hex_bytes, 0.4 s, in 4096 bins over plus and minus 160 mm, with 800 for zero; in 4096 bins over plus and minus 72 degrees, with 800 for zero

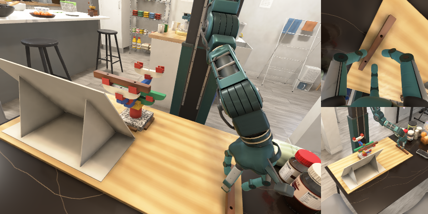R 245 372 252, 0 100 1, -93 0 37, 42, tips 0 -30 152, 25 15 152, -25 15 153. Base. Camera 444, 6 54 84, 99 -12 0

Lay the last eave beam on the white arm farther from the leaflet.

8257EE8CF80A812800B5E800800800800800800800800800800800800
